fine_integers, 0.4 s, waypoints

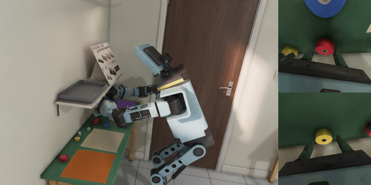R 658 -224 43, 47 6 -88, -14 99 -1, 75. L 651 -48 23, 46 -27 -85, 50 87 -1, 57. Base. Camera 162 1384 804, 10 -94 -33, -99 -13 9
65785,-22374,4272,-1901,26468,375,7530,65126,-4777,2325,6704,25094,-2001,5691,0,0,0

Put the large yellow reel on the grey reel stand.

66915,-22323,2519,-1862,26456,481,7536,65119,-4737,2321,6692,25096,-1992,5218,25,-22,0
